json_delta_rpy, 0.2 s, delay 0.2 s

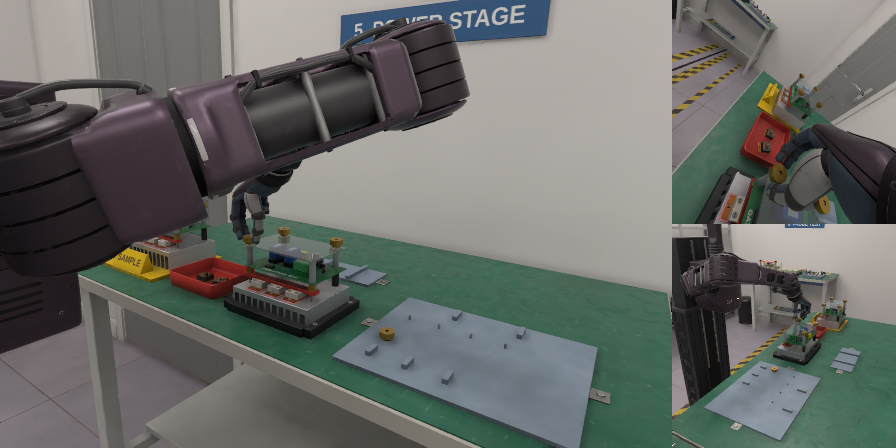R 442 48 125, 0 0 -100, 24 97 -1, 25, tips 12 21 104, 19 58 105, 5 58 105, -8 33 55, -18 34 49. Base. Camera -59 -476 324, 80 55 -24, 57 -82 2

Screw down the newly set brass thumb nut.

{"arm": {"rotation": {"roll": -0.1, "pitch": 0.1, "yaw": 23.0}, "grip": 0.23, "thumb": {"thumb_x": 0.9, "thumb_y": 2.8, "thumb_z": 0.0}, "index": {"index_x": 0.0, "index_y": -4.1, "index_z": 0.0}, "middle": {"middle_x": 0.0, "middle_y": -3.2, "middle_z": 0.0}}}
